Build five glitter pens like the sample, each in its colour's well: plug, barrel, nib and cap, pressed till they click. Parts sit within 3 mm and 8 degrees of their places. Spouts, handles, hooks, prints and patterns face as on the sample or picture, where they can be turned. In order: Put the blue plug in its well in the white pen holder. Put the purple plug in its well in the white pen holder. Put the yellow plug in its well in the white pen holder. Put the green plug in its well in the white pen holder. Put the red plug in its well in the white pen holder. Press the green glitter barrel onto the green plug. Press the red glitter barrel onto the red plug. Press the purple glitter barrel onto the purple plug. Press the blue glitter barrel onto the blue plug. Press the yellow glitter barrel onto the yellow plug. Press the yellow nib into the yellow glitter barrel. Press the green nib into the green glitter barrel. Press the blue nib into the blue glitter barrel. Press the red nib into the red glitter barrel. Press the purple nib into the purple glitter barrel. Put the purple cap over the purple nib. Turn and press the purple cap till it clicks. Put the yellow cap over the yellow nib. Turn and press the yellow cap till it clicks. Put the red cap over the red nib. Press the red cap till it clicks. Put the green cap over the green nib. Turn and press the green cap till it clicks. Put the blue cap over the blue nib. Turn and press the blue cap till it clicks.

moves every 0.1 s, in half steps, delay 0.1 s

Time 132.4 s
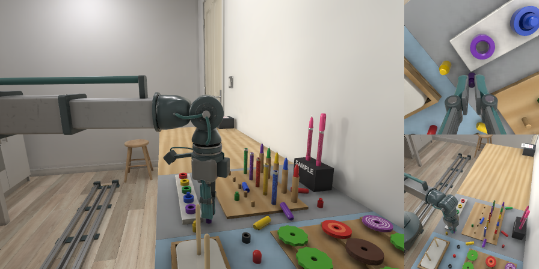C513 R504569369500600500530500595007e478512370

R447448537502420501500
R441460541500422500500
R450478536500440500500
R470496522500468500500
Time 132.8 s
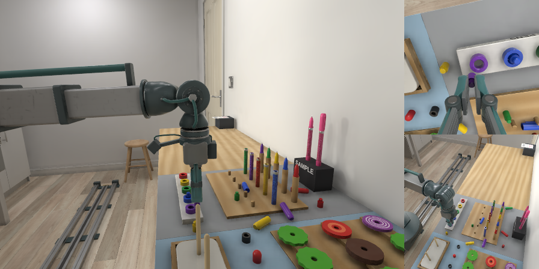C513 R495562375501600500490500599007e470506375

hold
hold
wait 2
R500508500
R500516500
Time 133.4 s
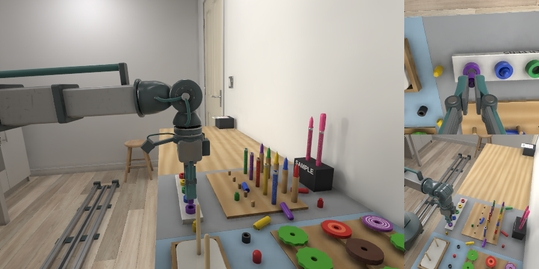C513 R493562376500600500484500599007e468506376

R500522500
R500524500
R500522500
R500518500
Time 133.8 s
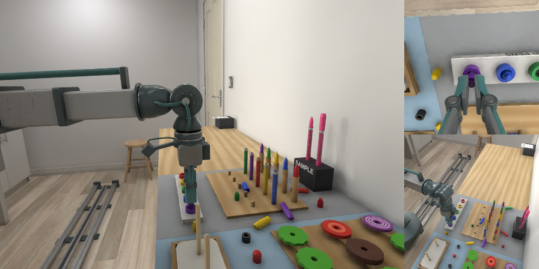C513 R493565376500600500484500599007e468509376

R500512500
R500508500500498500514
hold
hold
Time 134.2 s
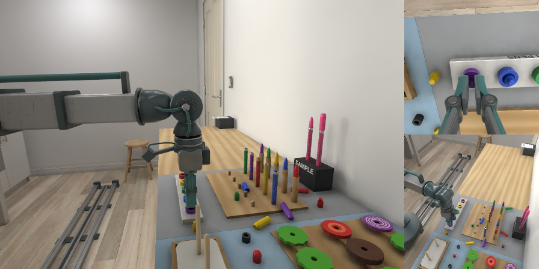C513 R493567376500600500483500599009e468511376

hold
R500498500500502500500
R501492498500512500500
R500482496500528500500
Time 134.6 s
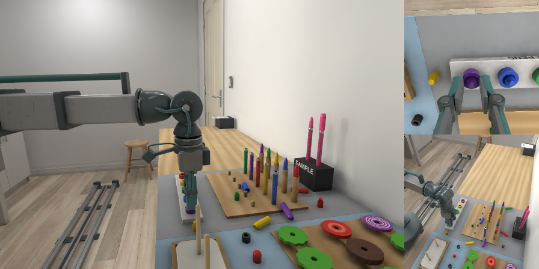C513 R493568376500600500484500599022e468511376

R502470488500556500500
R505464475500586500500
R509472459500614500500
R511486447499632502500
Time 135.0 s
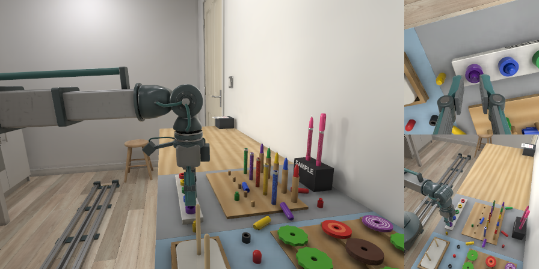C513 R494563374500600500518500598021e469506373

R513504443500634500500
R511516447500624500500
R509524459500596500500
R507522472500566500500
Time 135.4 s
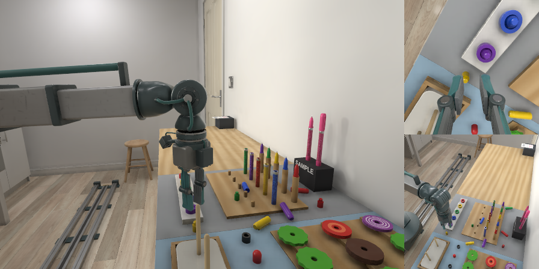C513 R496563365500600500579500561021e471508366

R504516484500536500500
R501508494500516500500
hold
R500500500
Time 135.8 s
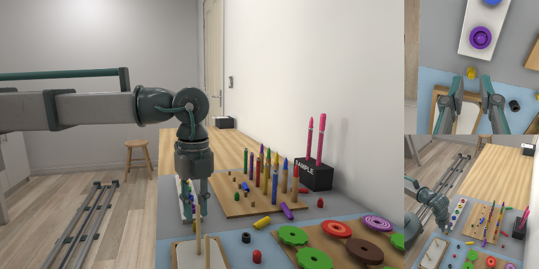C513 R496566362500600500591500542021e472509364

hold
R500500500500500500500
R500508500
R500522500
R499528502
R500526500
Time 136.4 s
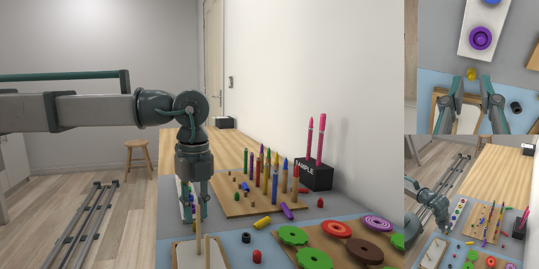C513 R496568362500600500591500542021e472512364

R500518500
R500510500
R500504500500500500478
hold
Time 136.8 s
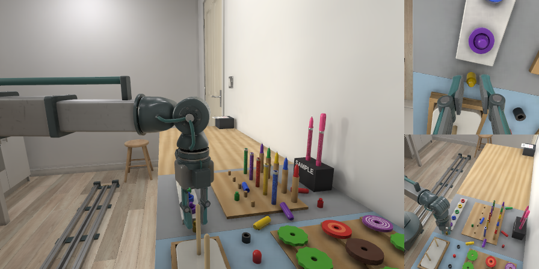C513 R496571362500600500591500542021e472513364

hold
hold
hold
hold
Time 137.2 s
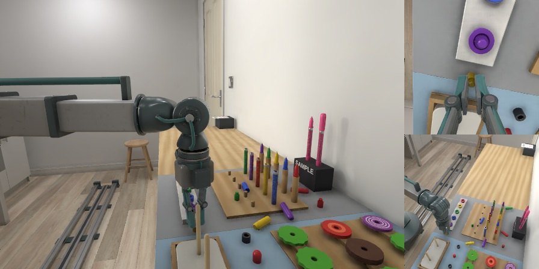C513 R496571362500600500591500542008e472513364

hold
hold
R499494502500496500500
R498482503500488500500
R498464517500466500500
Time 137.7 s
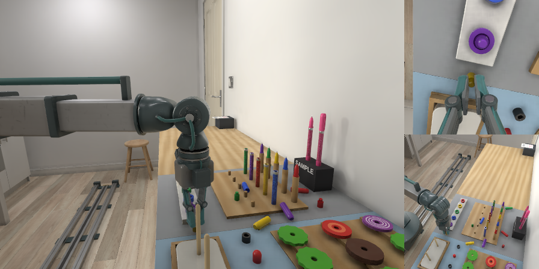C513 R496570362500600500590500544007e471513364

R492444539500436500500
R487436568500404500500
R482442595500378500500
R480458615500364500500
